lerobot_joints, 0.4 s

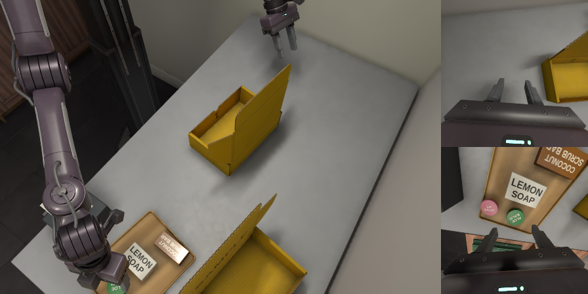R joints 19 19 22 60 -9 -73 45, 524 -535 85, 13 -20 -97, 89 45 2, 73. L joints -21 18 9 118 -42 -55 39, 447 258 166, 55 -9 -83, -15 -99 0, 44. Torso joints 940. Base. Camera 760 -434 834, -32 38 -87, 76 65 1
{"right_j1.pos": 18.8, "right_j2.pos": 19.1, "right_j3.pos": 22.3, "right_j4.pos": 60.3, "right_j5.pos": -8.5, "right_j6.pos": -72.9, "right_j7.pos": 45.2, "right_grip.pos": 67, "left_j1.pos": -20.8, "left_j2.pos": 18.3, "left_j3.pos": 8.9, "left_j4.pos": 117.6, "left_j5.pos": -42.0, "left_j6.pos": -54.6, "left_j7.pos": 39.1, "left_grip.pos": 40, "t1.pos": 939.5, "forward.pos": 0.0, "left.pos": 0.0, "turn_left.pos": 0.0}

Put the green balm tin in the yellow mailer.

{"right_j1.pos": 23.9, "right_j2.pos": 20.4, "right_j3.pos": 17.3, "right_j4.pos": 43.2, "right_j5.pos": -5.2, "right_j6.pos": -61.0, "right_j7.pos": 44.7, "right_grip.pos": 49, "left_j1.pos": -20.8, "left_j2.pos": 18.3, "left_j3.pos": 8.9, "left_j4.pos": 117.6, "left_j5.pos": -42.1, "left_j6.pos": -54.6, "left_j7.pos": 39.1, "left_grip.pos": 40, "t1.pos": 939.6, "forward.pos": 0.0, "left.pos": 0.0, "turn_left.pos": 0.0}
